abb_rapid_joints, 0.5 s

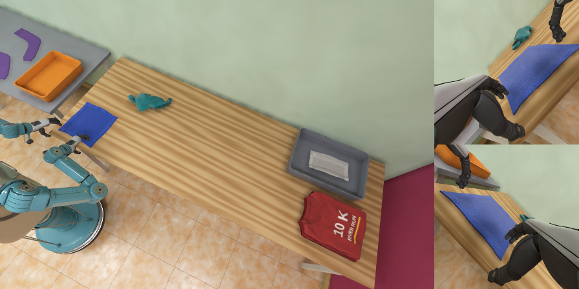R joints 43 31 -52 140 8 -101 55, 446 -107 49, 18 3 -98, 98 13 18, 75, tips 15 1 124, 21 92 125, 4 92 125. L joints 65 41 -73 139 18 -95 75, 457 115 48, 17 -2 -98, -98 11 -17, 74, tips 15 -2 124, 21 -91 126, 4 -91 125. Torso joints 211. Base. Camera 232 -999 1296, 43 12 -90, 42 -90 8
T_ROB_R: MoveAbsJ [42.8,31.1,-51.9,140.3,7.6,-100.6,55.1], vmax, fine, tool0;
T_ROB_R: g_MoveTo 75.2;
T_ROB_R: Set_thumb [15.5,1.5,124.1];
T_ROB_R: Set_index [21.1,91.6,125.4];
T_ROB_R: Set_middle [4.2,91.7,125.1];
T_ROB_L: MoveAbsJ [64.8,41.1,-72.8,138.5,17.8,-94.9,74.9], vmax, fine, tool0;
T_ROB_L: g_MoveTo 74.4;
T_ROB_L: Set_thumb [15.4,-2.0,124.0];
T_ROB_L: Set_index [21.1,-91.5,125.8];
T_ROB_L: Set_middle [3.9,-91.5,125.3];
Set_torso [211.3];
Set_base [0.0,0.0,0.0];

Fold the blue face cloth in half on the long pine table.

T_ROB_R: MoveAbsJ [40.3,33.0,-52.3,138.9,6.6,-96.2,55.2], vmax, fine, tool0;
T_ROB_R: g_MoveTo 75.9;
T_ROB_R: Set_thumb [15.5,1.2,124.3];
T_ROB_R: Set_middle [4.2,91.9,125.1];
T_ROB_L: MoveAbsJ [62.6,40.4,-74.5,136.8,14.2,-93.6,75.6], vmax, fine, tool0;
T_ROB_L: g_MoveTo 75.0;
T_ROB_L: Set_thumb [15.3,-1.9,124.0];
T_ROB_L: Set_index [21.1,-91.7,125.8];
T_ROB_L: Set_middle [3.9,-91.7,125.3];
Set_base [0.0,-0.2,0.0];
